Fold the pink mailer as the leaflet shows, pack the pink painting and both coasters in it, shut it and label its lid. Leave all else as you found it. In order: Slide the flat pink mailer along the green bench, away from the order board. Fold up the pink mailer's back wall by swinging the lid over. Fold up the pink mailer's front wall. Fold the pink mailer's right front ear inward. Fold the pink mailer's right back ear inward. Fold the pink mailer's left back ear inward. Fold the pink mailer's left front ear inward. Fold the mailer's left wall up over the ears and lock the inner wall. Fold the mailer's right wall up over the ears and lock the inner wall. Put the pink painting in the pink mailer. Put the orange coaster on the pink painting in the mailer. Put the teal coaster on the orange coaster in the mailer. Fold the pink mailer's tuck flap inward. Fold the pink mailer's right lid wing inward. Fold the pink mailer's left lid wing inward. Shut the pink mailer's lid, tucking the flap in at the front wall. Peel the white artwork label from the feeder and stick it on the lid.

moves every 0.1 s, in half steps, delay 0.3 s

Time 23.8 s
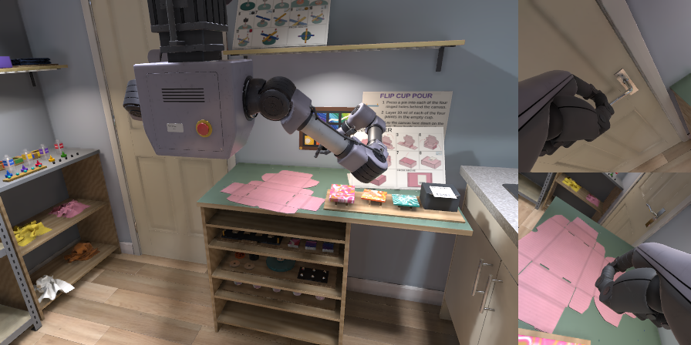C522 R569612565495600508418492556000t533578596i526605625m505544575r489540566l473537561e579589478 L395556653500600500471500404000t533422595i526395625m505456574r489460566l473463560e387572583

hold
R500500500
hold
hold
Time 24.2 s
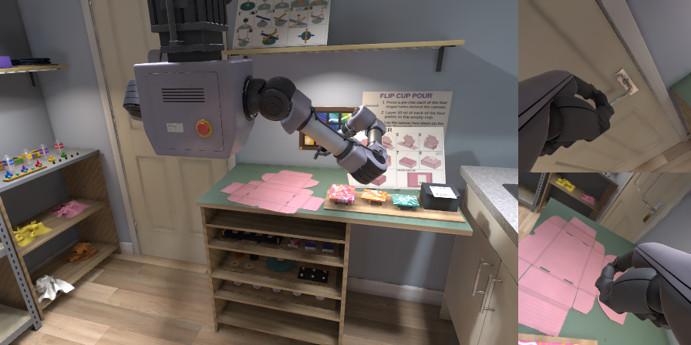C522 R568613565493600505420491559000t533578596i526605625m505544575r489540566l473537561e579590477 L395556654500600500471500404000t533422595i526395625m505456574r489460566l473463560e387572583

L500502504502496496500
L501506510506490494500
L503510515508484489500
L505512521513478484500
L504510525518474480500
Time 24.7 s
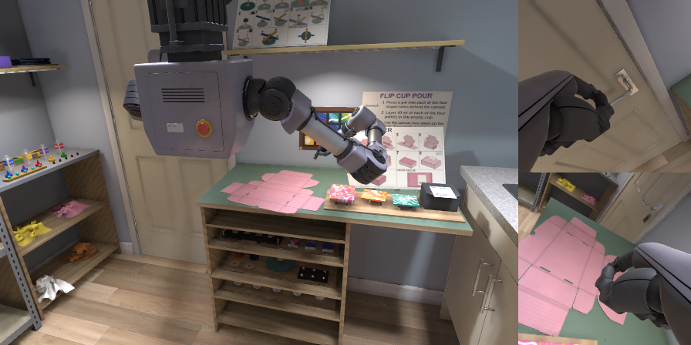C522 R568613565493600506420491559000t533578596i526605625m505544575r489540566l473537561e579590477 L395556654501600501472501404000t533422595i526395625m505456574r489460566l473463560e387573583

L507512529522470473500
L506512531524468468500
L505510532527466462500
L503506529530468457500
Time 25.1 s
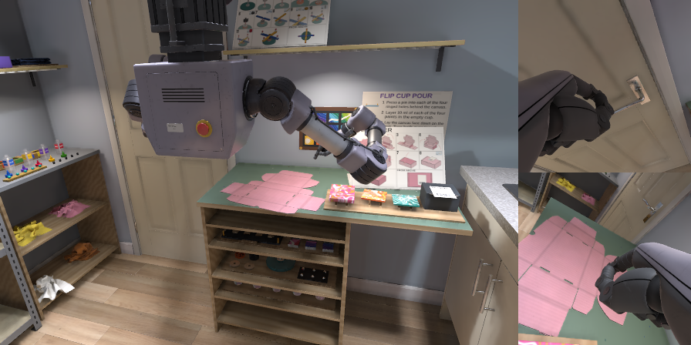C522 R568613565493600506420491559000t533578596i526605625m505544575r489540566l473537561e579590477 L396558659511599511488512401000t533422595i526395625m505456574r489460566l473463560e385577580

L501504523533472456500
L499504515537476457500
L493504508539482462500
L485510499539490471500
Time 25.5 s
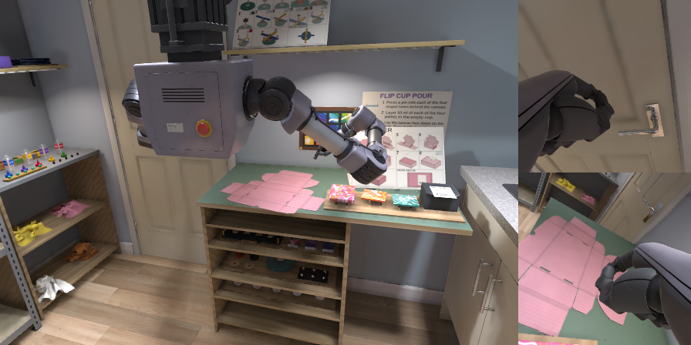C522 R568613565493600506420491559000t533578596i526605625m505544575r489540566l473537561e579590477 L398560666531589534517530406000t533422595i526395625m505456574r489460566l473463560e380586573

L480520491537496486500
L475532484537502504500
L469548478536508522500
L468560471534512539500
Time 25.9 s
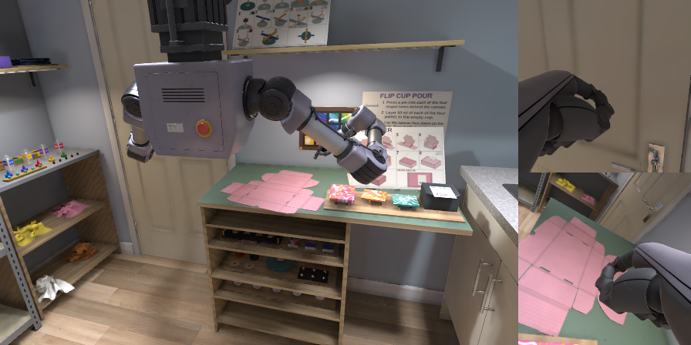C522 R568613565493600506420491559000t533578596i526605625m505544575r489540566l473537561e579590477 L397560669546565560539546420000t533422595i526395625m505456574r489460566l473463560e372596560

L472570464530516553500
L480576457529522559500
L487582452526528562500
L497584443521532562500
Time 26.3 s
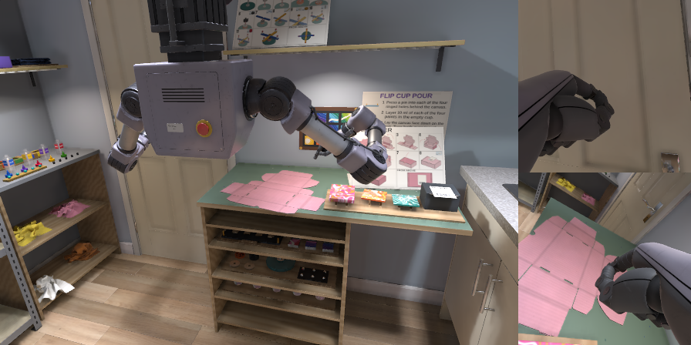C522 R568613565493600506420491559000t533578596i526605625m505544575r489540566l473537561e579590477 L391569665541554573527570433000t533422595i526395625m505456574r489460566l473463560e358599544

L502582437517536557500
Re499500502 L505580432513538551500e450462454
L507578429512540545500
L509574425508540541500
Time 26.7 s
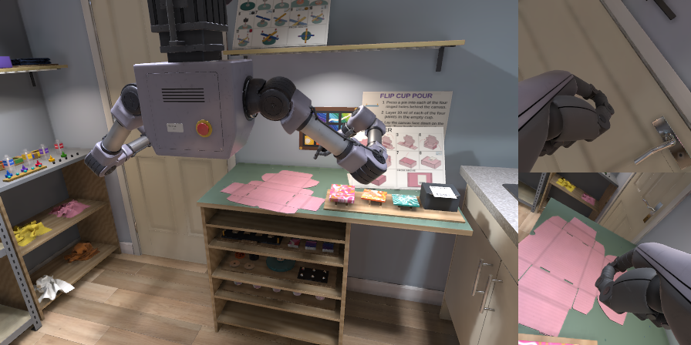C522 R568613565493600506420491559000t533578596i526605625m505544575r489540566l473537561e579590477 L388586655531556577480583448000t533422595i526395625m505456574r489460566l473463560e345595530

R498506499498500499500 L505572428504536534500
L502556437502534526500
R502498501 L503544449500528521500
L501534457500522516500
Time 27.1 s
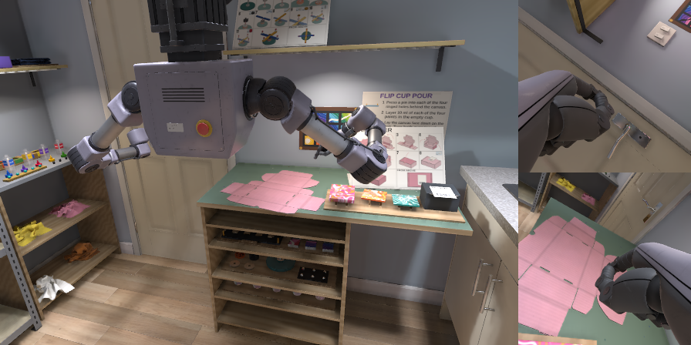C522 R568613565493600506420491559000t533578596i526605625m505544575r489540566l473537561e579590477 L390603639532560573441573466000t533422595i526395625m505456574r489460566l473463560e337588521

L500524470499516511500
L499512486
L500504496
L501500498500500500500
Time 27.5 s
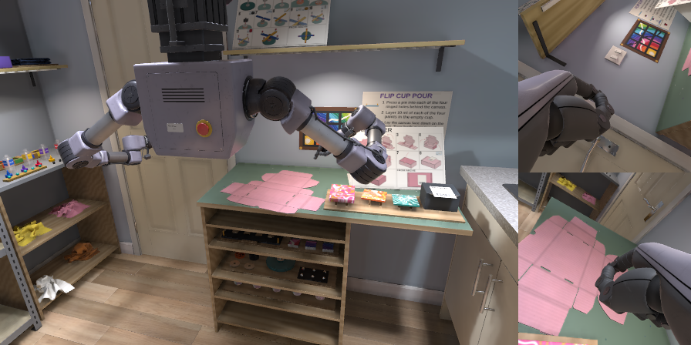C522 R568613565493600505420491559000t533578596i526605625m505544575r489540566l473537561e579590478 L391613627536565567424562482000t533422595i526395625m505456574r489460566l473463560e332583517

hold
hold
R498516504500500496500 L531510501493502510500
R498532508499500490500 L564520500486504517500
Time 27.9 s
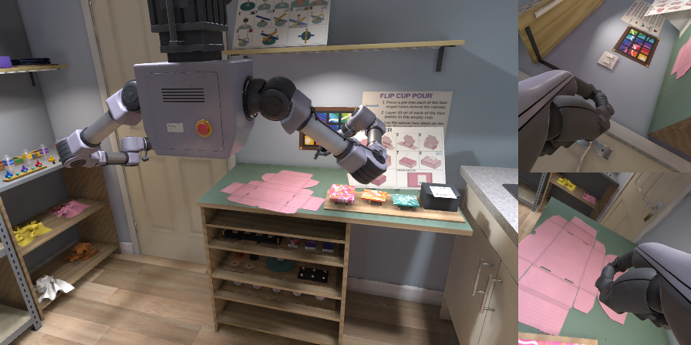C522 R568613565493600505420492559000t533578596i526605625m505544575r489540566l473537561e579590478 L391615625537566566422560484000t533422595i526395625m505456574r489460566l473463560e331582517

R500540512498502487500 L580526503481506522500
R500540512498502487500 L581528501479506523500
R500544512498502487500 L586530501478504524500
R500546512498502487500 L593532501477506526500
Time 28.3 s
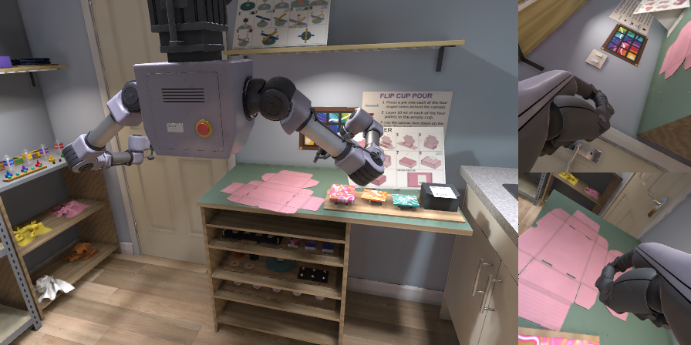C522 R568618566498600504420496560000t533578596i526605625m505544575r489540566l473537561e577592478 L399618625533573561417552482000t533422595i526395625m505456574r489460566l473463560e335587519

R500548512499502486500 L597534503474506527500
R500550513497502485500 L600536504473504529500
R500548513497500485500 L601536503473504529500
R500548513499500486500 L601536503476506528500
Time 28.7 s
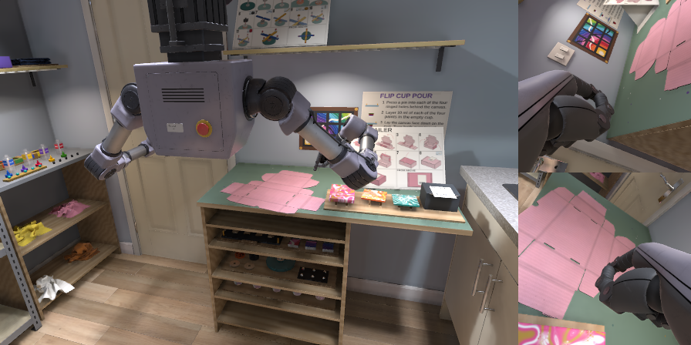C522 R569627568507600502421504561000t533578596i526605625m505544575r489540566l473537561e573596480 L418626625520586547408533479000t533422595i526395625m505456574r489460566l473463560e348598528

R500546512498502487500 L599536502476506528500
R498544508499502490500 L599536502476506528500
R501536507499500493500 L595536502476506528500
R501536503500500496500 L584540500478504524500
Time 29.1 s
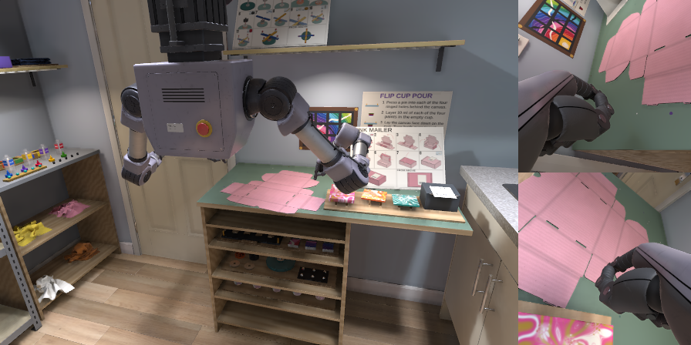C522 R569638571518598500422514561000t533578596i526605625m505544575r489540566l473537561e568601483 L439634625502596529403509478000t533422595i526395625m505456574r489460566l473463560e375610540

R499532502 L568544501483504518500
R498530499 L537550500492502511500
R498528499500500500500 L513550500
L503532499500500500500
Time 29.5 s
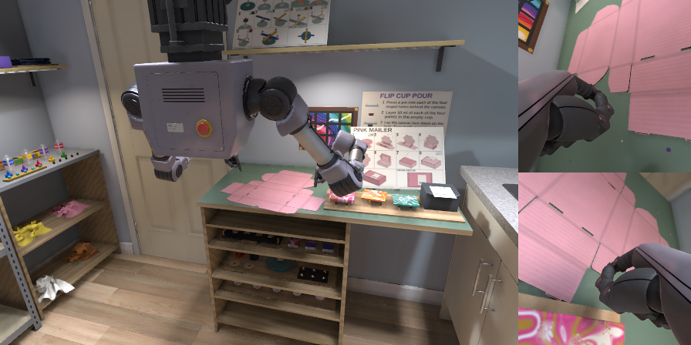C522 R570646572523597499423519561000t533578596i526605625m505544575r489540566l473537561e564604484 L457643624485598513403487481000t533422595i526395625m505456574r489460566l473463560e403612548

R500506500 L500512500
hold
R500500500
L498500499
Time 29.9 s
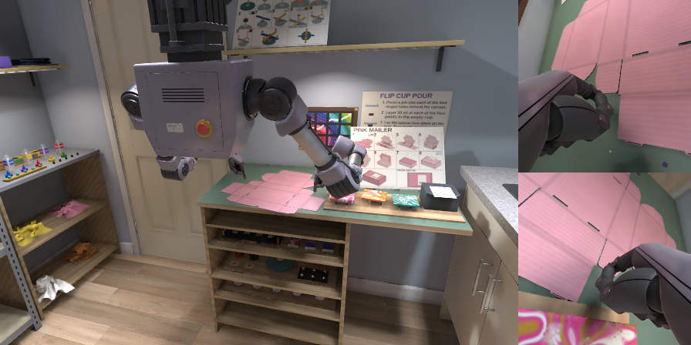C522 R569651572523597499423519562000t533578596i526605625m505544575r489540566l473537561e562605484 L461651624481598510403483483000t533422595i526395625m505456574r489460566l473463560e410612549

hold
hold
L497500501
hold
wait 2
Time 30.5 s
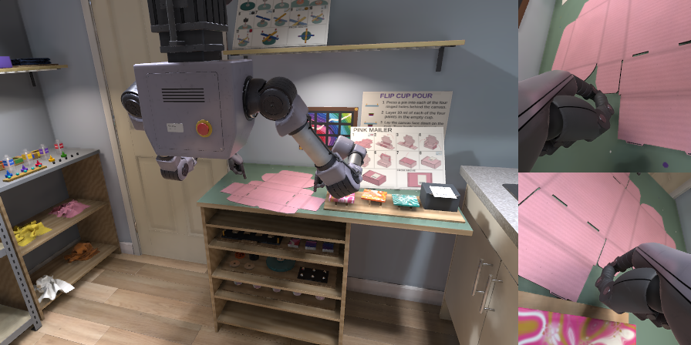C522 R569651572523597499423519562000t533578596i526605625m505544575r489540566l473537561e562605484 L461651624482598511403484483000t533422595i526395625m505456574r489460566l473463560e410612548

R500516500 L503514499
R500530500 L505530498
R499530497 L504532497500502500500
R498522499 L503522499
R499512502500498500500 L503510499
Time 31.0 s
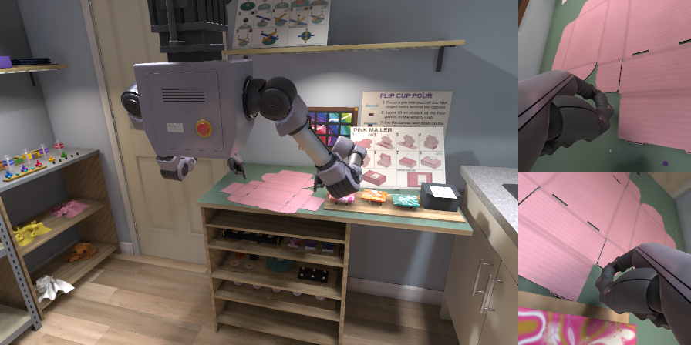C522 R569652573523597499423519562000t533578596i526605625m505544575r489540566l473537561e562605484 L460652624482598511403484483000t533422595i526395625m505456574r489460566l473463560e410612548

L501504498
hold
hold
R495504497 L501502494
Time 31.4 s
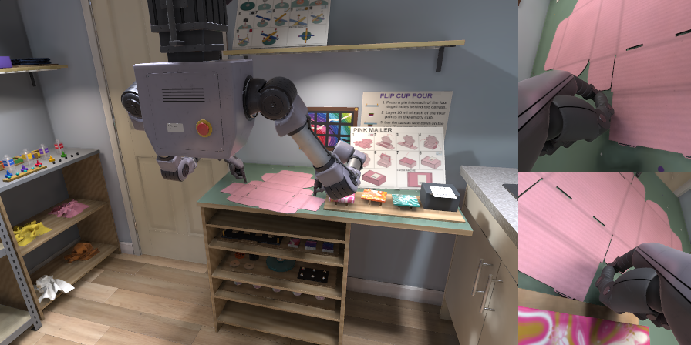C522 R569656572522597500423518561000t533578596i526605625m505544575r489540566l473537561e560606484 L461657624482598511403484483000t533422595i526395625m505456574r489460566l473463560e410612548

R488504498 L506504489
R483504498 L507504488499502502500
R484504496 L504504484
R481504492 L489504478
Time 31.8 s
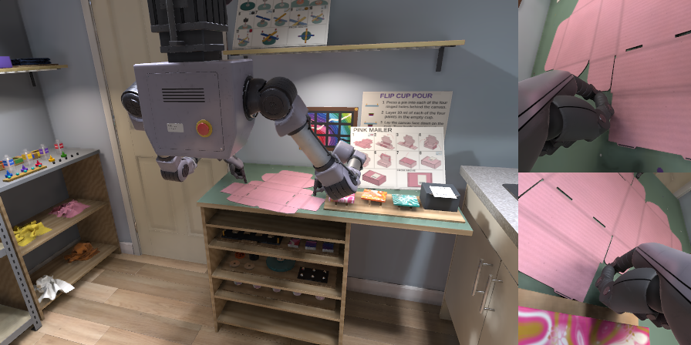C522 R569656573522597500423518561000t533578596i526603625m505544575r489540566l473537561e560607484 L462657623482598511403484483000t533422595i526396625m505456574r489460566l473463560e410612547

R473504490496498498500 L471504473499504502500
R464504487 L454502468500506504500
R458506484498496499500 L446502461500508504500
R455506482 L442502457498508504500
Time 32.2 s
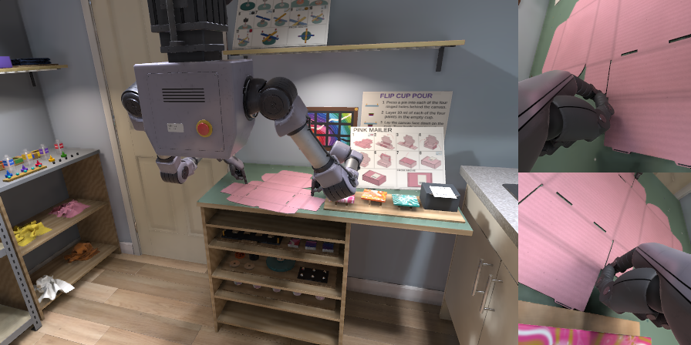C522 R565656572523597500423518561000t533578596i526603625m505544575r489540566l473537561e559608483 L461657620482598511403484484000t533422595i526394624m505456574r489460566l473463560e410614545

R455506482498496499500 L442502457498506504500
R452504483 L440502456498508504500
R453504481 L442502457499508502500
R452506483 L442502457499506502500
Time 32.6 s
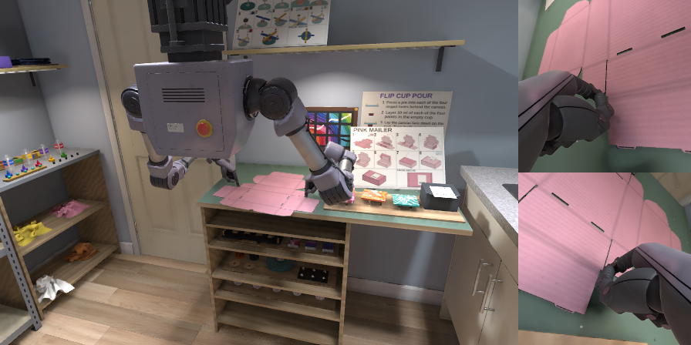C522 R557656570523597500422518560000t533578596i526603625m505544575r489540566l473537561e556610481 L451657613481597512402483489000t533422595i526393624m505456574r489460566l473463560e401616539

R452506483 L443502455498506504500
R458506484 L449502461
R465506485 L456502464
R473506487 L467504473
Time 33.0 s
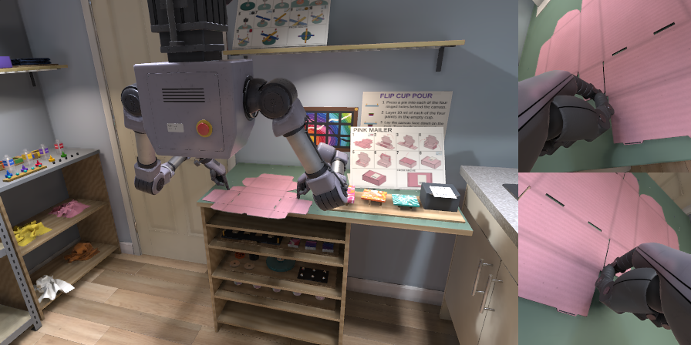C522 R548656567523597500421518559000t533578596i526602626m505544575r489540566l473537561e551613477 L439657604481597513402482493000t533422595i526393624m505456574r489460566l473463560e389618532

R481504489 L477504480
R488504493 L488502489
L492502493
hold
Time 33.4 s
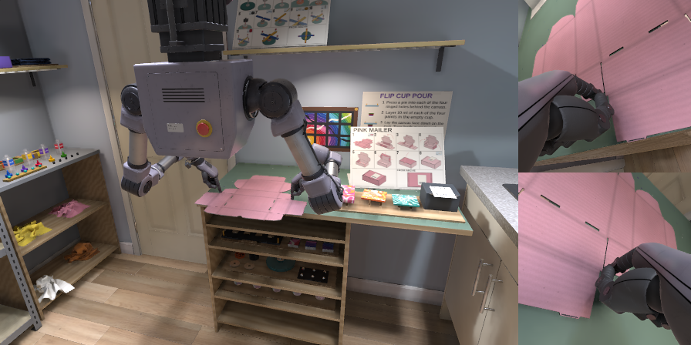C522 R542656565523597501421518559000t533578596i526602626m505544575r489540566l473537561e547615475 L431656598481597513402482494000t533422595i526393624m505456574r489460566l473463560e379616526

hold
R499496497 L496494498
R502484496 L496482500
R511466501 L498462508
R519458503 L502452513
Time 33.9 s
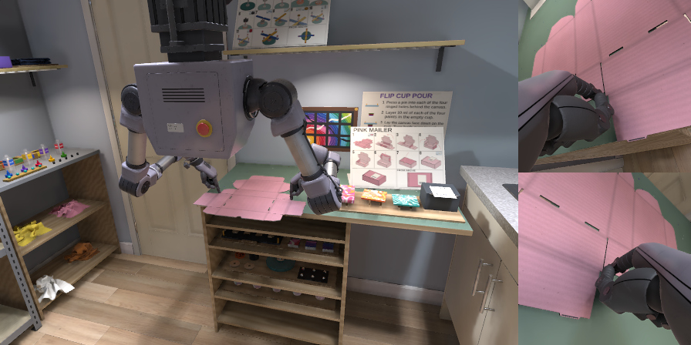C522 R541656564523597500421519559000t533578596i526602626m505544575r489540566l473537561e546615475 L430656597481597512402481494000t533422595i526393624m505456574r489460566l473463560e377616525

R515470501 L501468510
hold
hold
hold
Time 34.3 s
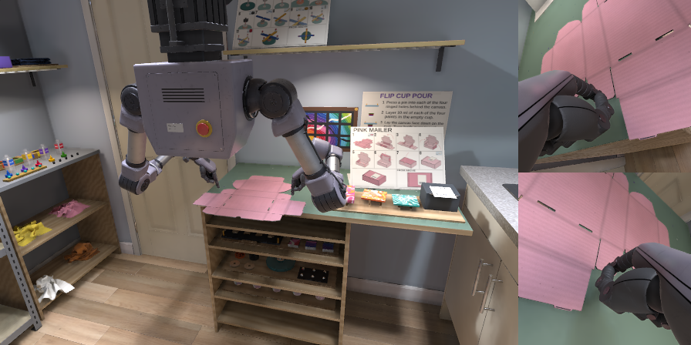C522 R544649564524597500421519559000t533578596i526605625m505544575r489540566l473537561e550613476 L430649598480597513402481494000t533422595i526395624m505456574r489460566l473463560e376615528

L500500500
hold
Ri501507497
Ri501506498
Ri501506498
Ri501506497
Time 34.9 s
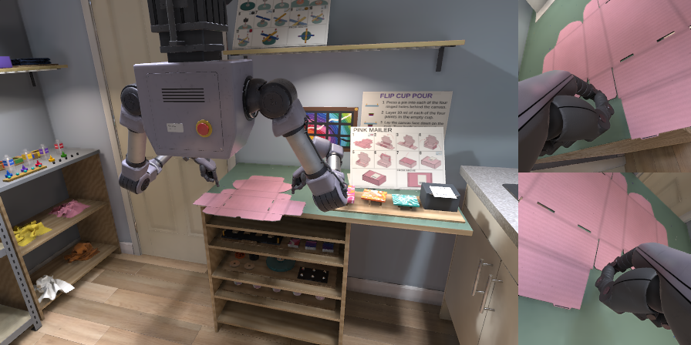C522 R544648564524597500421519558000t533578596i526605625m505544575r489540566l473537561e551613476 L430648598480597512402481494000t533422595i526395624m505456574r489460566l473463560e376615529

Ri501505497
Ri501506497
hold
Ri501506497
Ri501505497
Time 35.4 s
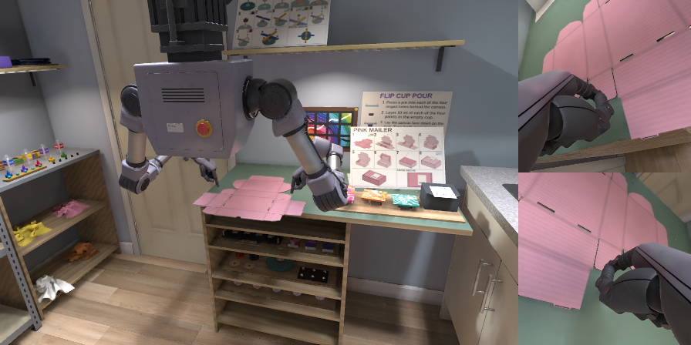C522 R544648564524597500421519558000t533578596i527612622m505544575r489540566l473537561e551613476 L430648598480597512402481494000t533422595i526395624m505456574r489460566l473463560e376615529

Ri501505497
Ri501505497
hold
Ri501505497
Ri501505497 Li501493497
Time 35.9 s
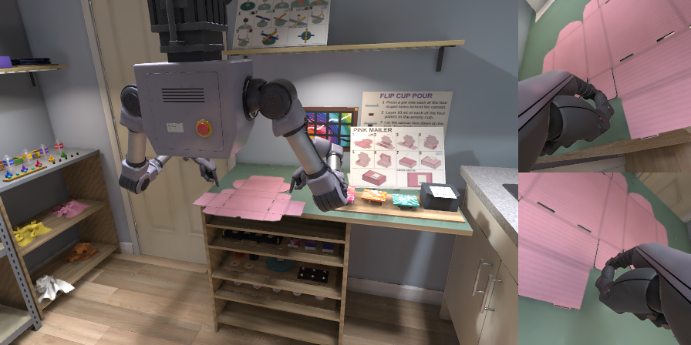C522 R544648564524597500421519558000t533578596i527617619m505544575r489540566l473537561e551613476 L430648598480597512402481494000t533422595i526395624m505456574r489460566l473463560e376615529

Ri501505497 Li501494498
Ri501505496 Li501494498
Ri501505496 Li501494498
Ri501505496 Li501495497
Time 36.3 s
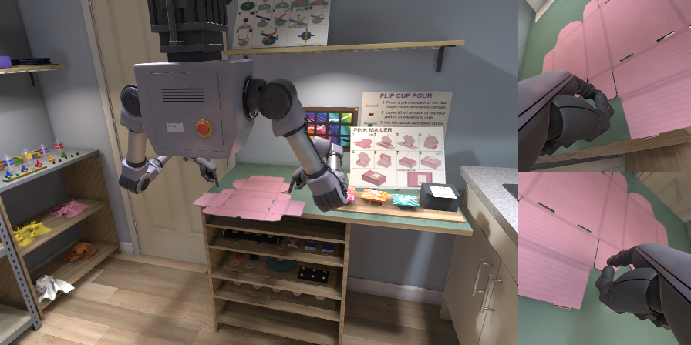C522 R544649564524597500421519558000t533578596i528621617m505544575r489540566l473537561e551613476 L430648598480597512402481494000t533422595i526394624m505456574r489460566l473463560e376615529

Li501495497
Li501492496
Ri501505496 Li501491495
Li501493496
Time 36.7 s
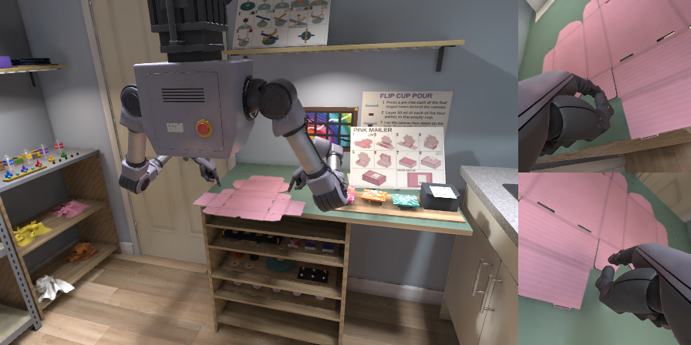C522 R544649564524597500421519558000t533578596i528625614m505544575r489540566l473537561e551613476 L430648598480597512402481494000t533422595i527386621m505456574r489460566l473463560e376615529

Ri501505496 Li501495497
Ri501505496 Li501495497
Li501495496
Ri501505496 Li501495496
